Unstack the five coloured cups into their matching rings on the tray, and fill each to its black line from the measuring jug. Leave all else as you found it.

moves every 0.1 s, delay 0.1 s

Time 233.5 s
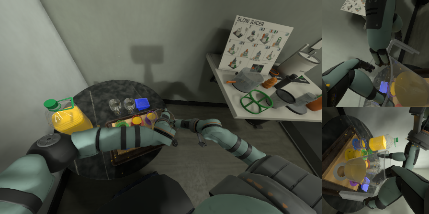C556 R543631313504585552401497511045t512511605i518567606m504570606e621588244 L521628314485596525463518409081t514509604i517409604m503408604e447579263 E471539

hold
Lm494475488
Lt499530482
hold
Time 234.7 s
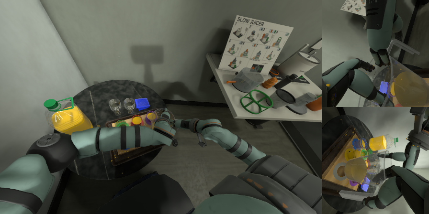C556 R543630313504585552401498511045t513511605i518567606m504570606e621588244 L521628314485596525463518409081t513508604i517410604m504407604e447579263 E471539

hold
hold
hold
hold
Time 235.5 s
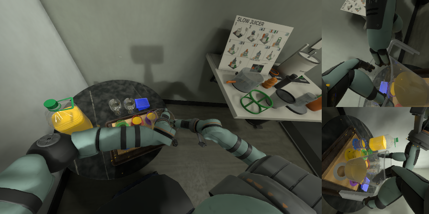C556 R543630313504585552401498511045t513511605i518567606m504569606e621588244 L521628314485596525463518409081t513508604i517409603m504407604e447579263 E471539

hold
R500497499t507534490i500476494m499484496 L496499500499498500500
R499497499501501499500 L495500500499498499500
R497496500501500498500 L493500500499499498500m494474488
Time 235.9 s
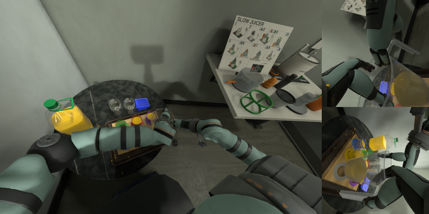C556 R542630313504585552401498511045t513511605i518567606m504570606e621588244 L521628314485596524463518409081t513508604i517409603m504407603e447579263 E471539

R495495500501500497500 L491500501499499497500t499530482
R493494500501500496500 L489499502499498495500
R491493501501501495500 L487498502499498494500m493474488
R489492501501501494500 L485499502500499494500
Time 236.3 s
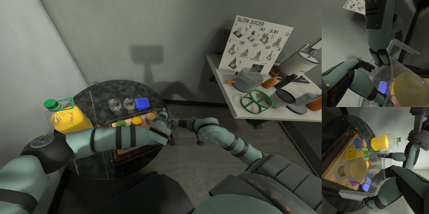C556 R540630313508585552401503510045t514511605i519567606m504569606e619591248 L518629314490597524465519408081t513509604i517409603m504407603e443580262 E471539

R487492501501500493500 L484499502499499493500m493473488
R485492502501500492500 L482500502499498492500e478499496
R484491502501500492500 L481500503499498491500t500530482
R483491502501500492500 L480500503499499491500
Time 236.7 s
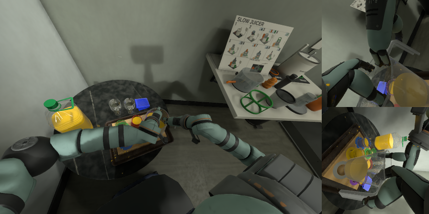C556 R535628314518584552402514510045t514511605i519567606m504570606e613596258 L513629315501597524467523408081t513508604i517409603m503407603e434581260 E471539

R481491502501500491500 L479501503499499491500
R480491502501500490500e468515529 L478501503499498490500
R480490502501500490500t505535490e465515528 L478501503498498490500
R479490502501500491500 L478501502498499490500t501530482
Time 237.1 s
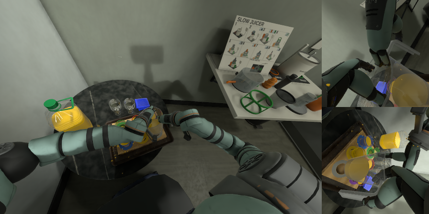C556 R527625316529580552405528510045t514511605i519567606m504569606e602602271 L505630317515596524472527408081t512509604i517409603m503407603e424582256 E471539

R478491502501500491500 L477502503499499490500
R478491502501499490500 L477501503499498490500
R478491502501499490500 L477502503498498490500t502530482
R478492502501500491500 L478502503498499490500
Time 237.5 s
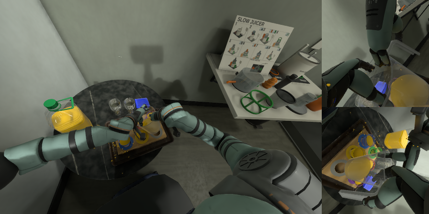C556 R518620312541575552410543508045t513511605i519567606m504570606e586604277 L498628313529593523477530408081t513509604i517409603m503407603e415581245 E471539

R478493502501500492500 L479502502499499491500
R479493501501499492500 L480503502499499492500
R481493501501499493500 L482503502498499492500
R483494501502500494500 L484503502498499493500
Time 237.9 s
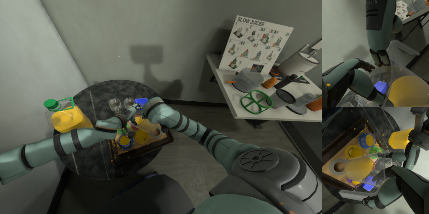C556 R509622316550570551417555507045t514511605i519567606m504570606e569610285 L489632317542588522481533407081t512509604i517409603m503407604e408586242 E471539

R484496500502500494500 L485504502499499494500
R487497499501499495500 L487505501499499495500t503530482
R489498499501499497500 L490505500498499496500m495473488
R493499500502500498500 L493505500498499497500
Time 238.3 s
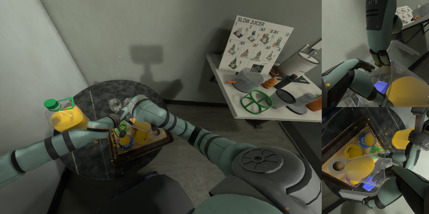C556 R505623319557564551422563507045t514511605i519567606m504570606e561612287 L487635319550584522484534407081t512509604i517409603m503407604e409589240 E471539

R496500499 L496506500
R498499499501499500500 L498504500t503530481
R500496499501499500500 Lm495473487
hold
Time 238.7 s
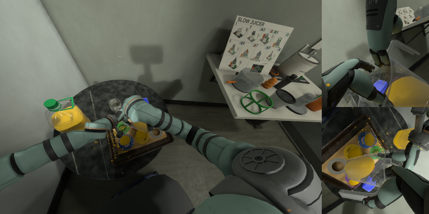C556 R503625319558563551424565507045t514511605i519567606m504570606e559612288 L485638320552582522486534407081t512509604i517409603m503407604e408590239 E471539

Lt501529482
Lm495472486
Rt504534490i498476494
hold
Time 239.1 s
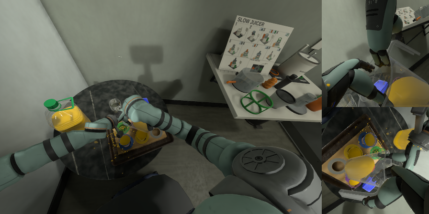C556 R503625319558563551424565507045t514511605i519567606m504570606e559612288 L485638320552582522486534407081t512509604i517409603m503408604e408590239 E471539

hold
hold
Lt501529482
Lm496472485
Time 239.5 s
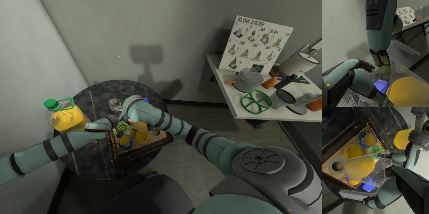C556 R503625319558563551424565507045t513511605i519567606m504570606e559612288 L485638320552582522486534407081t512509604i517409603m503408604e408590239 E471539

Lt500529482
hold
hold
hold
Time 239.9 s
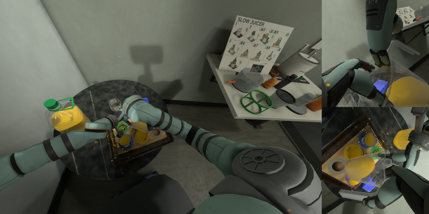C556 R503625319558563551424565507045t513511605i519567606m504570606e559612288 L485638320552582522486534407081t512509604i517409603m503407603e408590239 E471539

L499500499499500500500m496472486
hold
hold
Lm496471486
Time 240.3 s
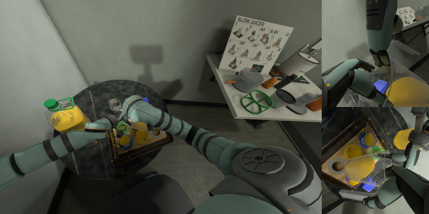C556 R503625319558563551424565507045t513511605i519567606m504570606e559612288 L485638320552582522486534407081t512509604i517409603m503407603e408590238 E471539

hold
hold
hold
hold
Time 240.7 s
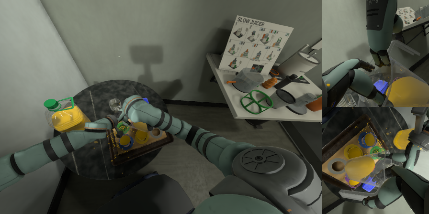C556 R503625319558563551424565507045t513511605i519567606m504570606e559612288 L485638320552582522486534407081t512509604i517409603m503407603e408590238 E471539

hold
Lt500529482
hold
hold
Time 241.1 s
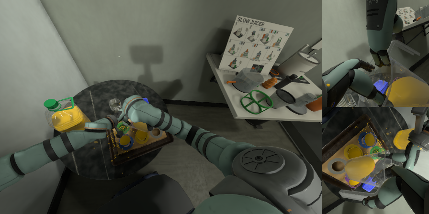C556 R503625319558563551424565507045t513511605i519567606m504570606e559612288 L485638320552582522486534407081t512509604i517409603m503407603e408590238 E471539

hold
R500494499501500500500 L499499499499500499500
R498492498501500499500 L499498499499500498500
R496493498502499497500e498489515 L498500499499500497500
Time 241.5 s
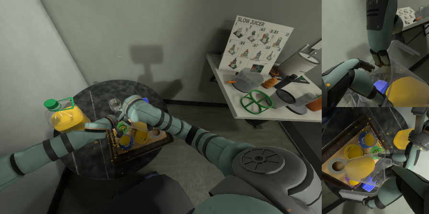C556 R503625319559563551424565507045t513511605i519567606m504570606e558612287 L485637320553582522487534407081t512508604i517409603m503407603e408590238 E471539

R496495498502499496500e504475533 L498502499499500496500
R496495498501500495500t503534490e501471536 L498503499498500495500
R496495498500500494500e495472531 L498503499498500494500t502529482
R495494498500499494500e492475525 L497503499499500493500
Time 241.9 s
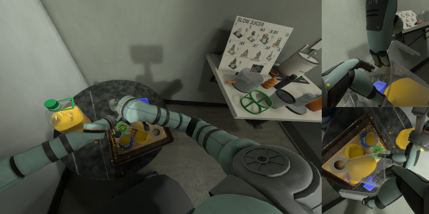C556 R501624319563558552429570507045t513511605i519567606m504569606e558605297 L485638320558579522489534407081t511509604i517409603m503407603e408591237 E471539

R494494498501499494500e490478519 L497503499499500493500m497471486
R495495498501500495500e489482514 L498503498499500494500t502529482
R496496498501500496500e490486510 L498503499499500495500m497472486
R496497498501499497500e492491506 L499504499t502529482
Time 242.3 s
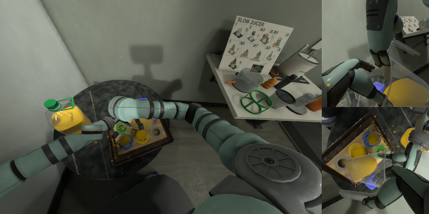C556 R499624319568552551436577507045t513511605i518567606m503569606e554594307 L484639320565572522492536407081t511508604i517409603m503407603e409594234 E471539

R497498499501499498500e494495503 L499504499499500498500
R499497498 Lt502529483
L500501499t500529483
Lt501529482
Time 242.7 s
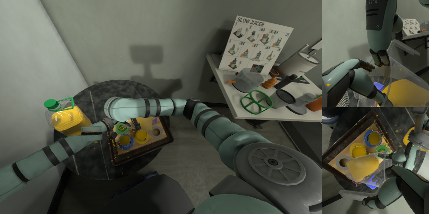C556 R498624319570549551439579507045t513511605i519567606m503569606e551590309 L483641320568570522494536407081t512508604i517409603m504406603e409596233 E471539

Lt501530482
Lm496473487
Lt501530481m495473487
Lt502530481
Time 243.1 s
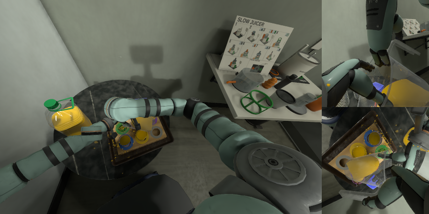C556 R498624319570549551439579507045t513511605i519567606m503569606e551590309 L483641320568570522494536407081t512508604i517409603m504406603e409596233 E471539

hold
hold
Lt504530481
hold
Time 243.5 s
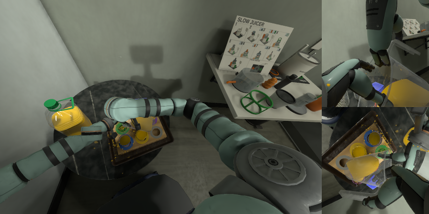C556 R498624319570549551439579507045t513511605i519567606m503570606e551590309 L483641320568570522494536407081t512508604i517409603m504407604e409596233 E471539

Lt503530482m495472486
Lt502530482
Lt504529482
Lt503529482m494472486
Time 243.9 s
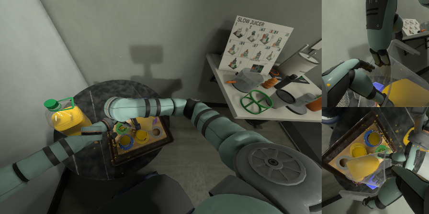C556 R498624319570549551439579507045t512511605i519567606m503570606e551590309 L483641320568570522494536407081t513509604i517409603m504407604e409596233 E471539

hold
Lt501529482
hold
Lt502529482
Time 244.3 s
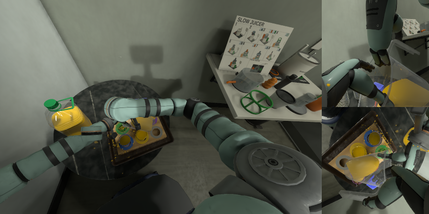C556 R498624319570549551439579507045t512511605i519567606m503570606e551590309 L483641320568570522494536407081t513509604i517409603m504407604e409596233 E471539

hold
Lt503529482
hold
hold
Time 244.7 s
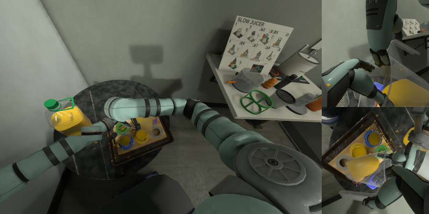C556 R498624319570549551439579507045t512511605i519567606m503570606e551590309 L483641320568570522494536407081t513509604i517409603m504407604e409596233 E471539

Lt503528482m494471485
hold
hold
R505495498501499505500e510509495 L502497499498500505500t503528483
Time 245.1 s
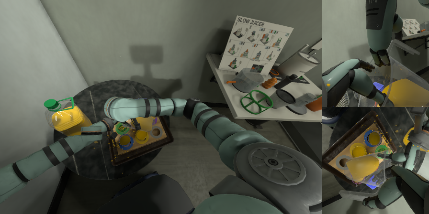C556 R498624319570549551439579507045t512511605i519567606m503570606e551590309 L483641320568570522494536407081t513508604i517409603m503407604e409596233 E471539

R510495498501499511500e523513492 L505494499498500511500t502528483
R514494498501500515500e531510493 L507490499499500514500
R515492498501500516500m500483495e534505495 L507487499499500515500
R512495498502499515500e532504494 L505490499499500515500e499477521
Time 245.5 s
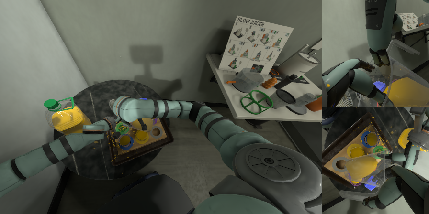C556 R498623317563558551429570507045t512511605i519567606m503570606e557592305 L481637318558578523489535407081t513508604i517409603m503407604e405591234 E471539

R510498498502499513500 L503494499499500513500
R507499498501499510500 L502497499499500510500t501527483
R504498498501499507500 L501498500499500507500
R502496498
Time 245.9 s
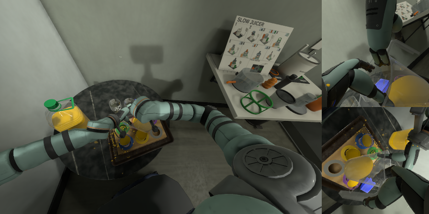C556 R505625319551569551417556507045t512511605i519567606m504570606e572596304 L486636319543587523483533407081t514508604i517409603m503407604e408586242 E471539

R501496498
hold
hold
Lm495471485
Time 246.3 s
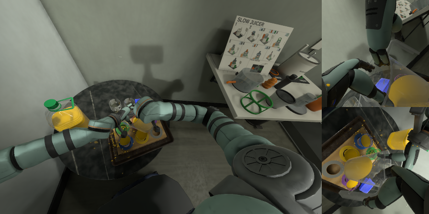C556 R506625319550570551416554508045t512511605i519567606m504570606e573596304 L486635319541588523482532407081t513508604i517409603m503407604e408585243 E471539

Lt500528483
hold
hold
hold
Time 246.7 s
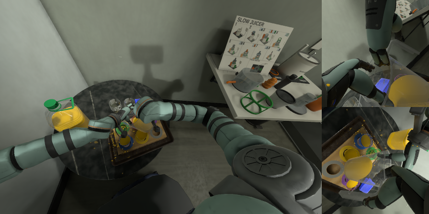C556 R506625319550570551416554508045t512511605i519567606m504570606e573596304 L486635319541588523482532407081t513508604i517409603m503407604e408585243 E471539

hold
hold
hold
Rt506534490i498476494 Lt499528483
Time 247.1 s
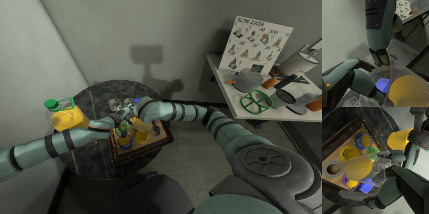C556 R506625319550570551416554508045t512511605i519567606m504570606e573596304 L486635319541588523482532407081t513508604i517409603m503407604e408585243 E471539

hold
hold
L499500499
Lt499528483
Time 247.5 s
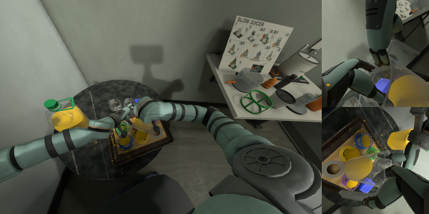C556 R506625319550570551416554507045t513511605i518567606m504569606e573596304 L486635319541588523482532407081t512508604i517409603m503406603e408585243 E471539

hold
R500495498501500500500 L498500499498500499500
R499494498501500498500 L498500499498500498500
R497494498501500497500 L497502500499499496500
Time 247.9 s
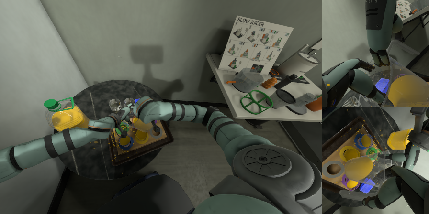C556 R506625319550570551416554507045t513511605i518567606m504569606e573596304 L486635319541588522482532407081t512507604i517409603m503406603e408585243 E471539

R496495499501500496500 L497503500499499495500t500528483m495473486
R495495499501499494500 L496504499499500494500
R494494498501499493500 L496504499499500492500
R494494498501500493500 L496504499498500492500
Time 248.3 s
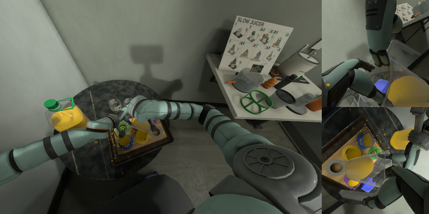C556 R504624319555566551421561507045t513511605i517567606m504569606e568595306 L486636319548585522484533407081t512507604i517409603m503406603e408587240 E471539

R493494498501500492500e481489510 L496504500498500492500
R492495499501499492500e480485512 L496505500499499491500
R492495499501499492500t504534490e481485511 L496505499499499491500
R492495498501499493500e481485509 L496505499498500492500t502527484m495474487
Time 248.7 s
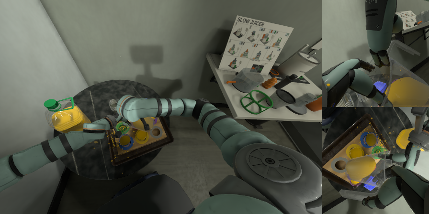C556 R501624319564558551430571507045t513511605i517567606m504569606e560590310 L485638320558578522489535407081t511507604i517409603m504406603e408591237 E471539

R493495498501500494500e483486507 L497504499499500493500
R494496498501500495500e485488505 L497505499499500494500
R495497498501499496500e487491504 L498505499498500495500m495474487
R496499499501499497500e491494502 L498506499498500497500
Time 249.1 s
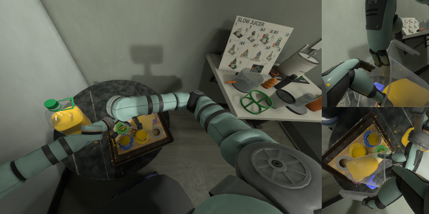C556 R499623319570551551438578507045t513511605i517567606m504569606e552583314 L484639319567571522493536407081t512507604i517409603m503406603e409594234 E471539

R498500499e495497501 L499506499499500498500
L500503499
R500496498
hold
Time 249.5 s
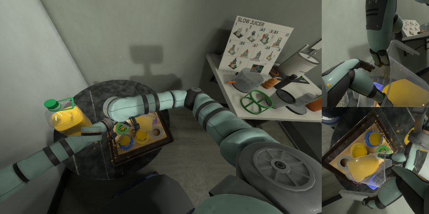C556 R498625319571548551441580507045t513511605i517567606m504569606e550581315 L483641319569568522494536407081t512507604i517409603m503406603e410596233 E471539

Lm495475488
hold
Lt502526485
hold
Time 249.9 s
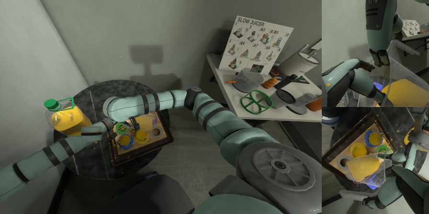C556 R498624319571548551441580507045t513511605i517567606m504569606e550581315 L483641319569568522494536407081t512508604i517409603m503406603e410596233 E471539

hold
Rt503534490 Lt501527485
Lm495476488
Lt502527484
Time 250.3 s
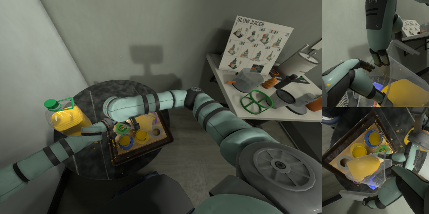C556 R498624319571548551441580507045t512511605i517567606m504569606e550581315 L483641319569568522494536407081t512507604i517409603m503406603e410596233 E471539

R499496498501499500500 Lm495476489
Re497496501 L500501499498500499500t502528484
R498496499501499499500e496493503 L499502499
R498497499501499499500e494494502 L499502499499500498500t502528483
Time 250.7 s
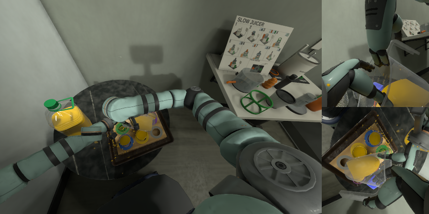C556 R498624319572548551441581507044t512511605i517567606m504569606e549580315 L483641319570568522495536407081t512508604i517409603m503407603e410596233 E471539

R497498498501499498500e492494502 L499504499499500497500
R496498498501499497500e491494501 L499504499499501497500m496476489
R496499498501499497500e490494500 L498505499498501497500t501529483
R495498499501499497500e489495500 L498505499498500496500m496475489
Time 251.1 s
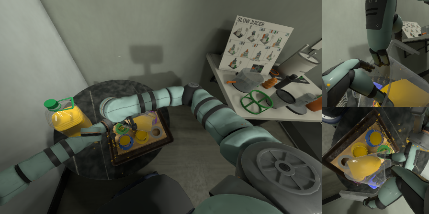C556 R493624317573545551445583507045t511511605i517567606m504570606e542575314 L479641318572565522496536407081t513508604i517409603m503407603e407596230 E471539

R495498499501499497500e489497499 L498505499499500496500t500529482
R495498498501499496500e489499498 L499505499499501496500
R495498498500499496500e488497498 L498504499499501496500t499529482
R494499498500499496500t506534490e487496498 L498504499499500496500t498529482
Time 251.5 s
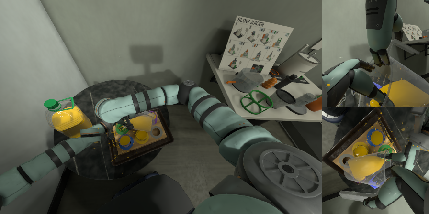C556 R494626319576540551450586507045t511512605i517567606m504570606e541574316 L482644320577560522498536407081t513508604i517409603m503407604e412599231 E471539

R494498499501499497500e487495498 L498504499498500496500t497529482
R495498499501499497500e487495498 L499504499498501495500t498528482
R495498499501499496500 L499505499499501496500
R495498498501499497500 L499505498499501496500
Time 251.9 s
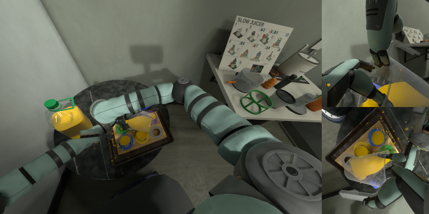C556 R492627319579535551456590507045t512511605i517567606m504570606e535572315 L481645320581555522501535407081t511509604i517409603m503407604e413600231 E471539

R495498498500499497500 L499505498499501496500
R496498499500499497500 L499505499499501497500
R497498499501499498500 L499504499499501498500
R497499498501499499500 L500504499498501499500t499529482
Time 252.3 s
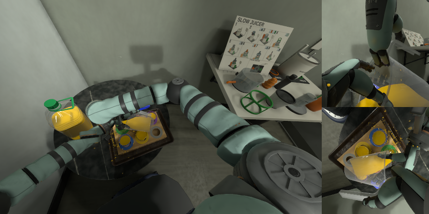C556 R490627319581530550462592507045t512512605i517567606m504570606e530571314 L480647320584550522503536407081t512508604i517409603m503407604e414602231 E471539

R498499499 L500505498498500499500
R499499499501498500500 L501505498t500529482m496475488
L501503499499501500500t500529482
R500497498 Lt500529482
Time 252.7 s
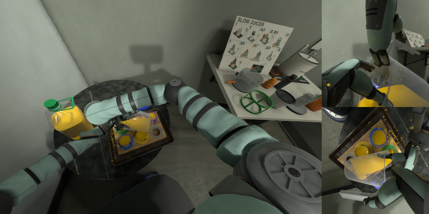C556 R489629319581528551464593507045t512512605i518567606m504570606e529572313 L480648320585548522504535406081t512508604i517409603m504407604e415602231 E471539

hold
Lt498529482
Lt497529482
hold
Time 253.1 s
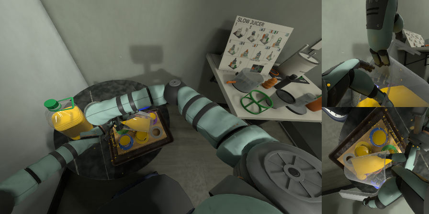C556 R489629319581528551464593507045t512512605i517567606m504570606e528572312 L479648320585548522504535407081t512508603i517409603m504407604e416602231 E471539

Lt498528482
Lt499528482
Lm495474488
hold
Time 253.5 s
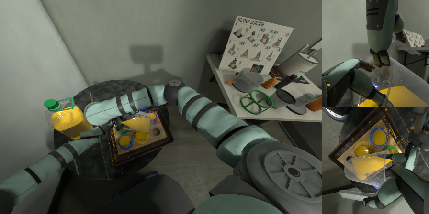C556 R489629319581528551464593507045t512512605i517567606m504570606e528572312 L480648320585548522504535406081t511509603i517409603m504407603e415602231 E471539

Lt500528482
hold
hold
Lt500528482
